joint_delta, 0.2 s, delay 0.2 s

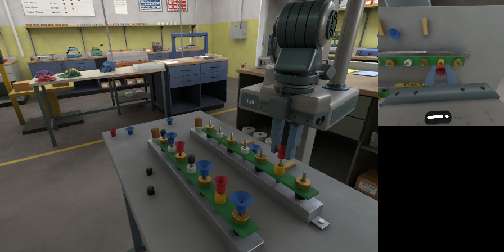R joints -55 40 -35 102 30 47 11, 515 247 111, 1 -1 -100, 11 99 0, 22. Torso joints 529. Base. Camera 887 412 326, -58 -72 -40, -77 64 -4

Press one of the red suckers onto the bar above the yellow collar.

R507513511504509483494490 B500500500
